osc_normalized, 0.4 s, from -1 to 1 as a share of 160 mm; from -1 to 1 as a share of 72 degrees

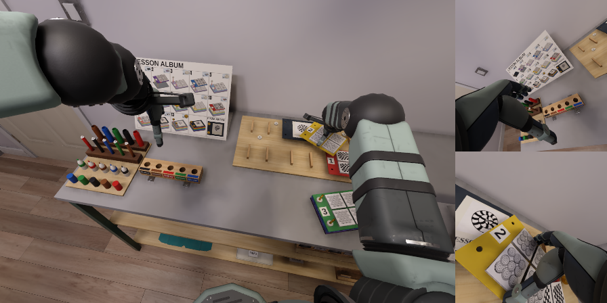R 601 -525 856, 0 0 -100, 54 -84 0, 81, tips 13 -20 98, 18 96 100, 3 98 101, -13 109 92. L 476 62 1152, 0 0 -100, -100 0 0, 81, tips 13 10 103, 18 -89 104, 3 -89 105, -11 -90 102. Base. Camera 130 -16 1458, 62 -13 -77, -21 -98 0

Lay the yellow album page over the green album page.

[0.002, 0.003, 0.001, 0.000, 0.000, 0.000, -1.00, 0.000, 0.000, 0.000, 0.000, 0.000, 0.000, 0.000, 0.000, 0.000, 0.000, 0.000, 0.000, 0.001, 0.005, -0.001, 0.000, 0.000, 0.000, -1.00, 0.000, 0.000, 0.000, 0.000, 0.000, 0.000, 0.000, 0.000, 0.000, 0.000, 0.000, 0.000, 0.113, 0.183, -0.074]
